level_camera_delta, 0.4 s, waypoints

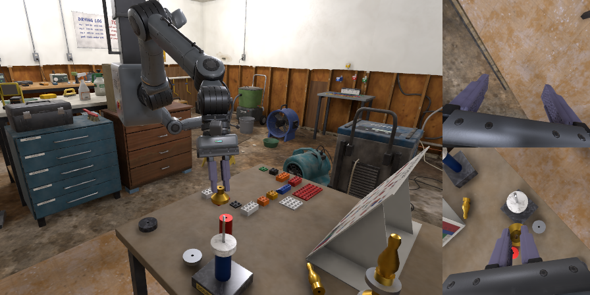R 2 299 552, 9 92 -39, -98 1 -22, 19. L 37 598 1732, 1 100 0, -31 0 -95, 94. Base. Camera 1323, 1 34 94, 100 -1 0

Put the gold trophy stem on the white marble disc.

R510478453500497500482 L500500500 B500500500
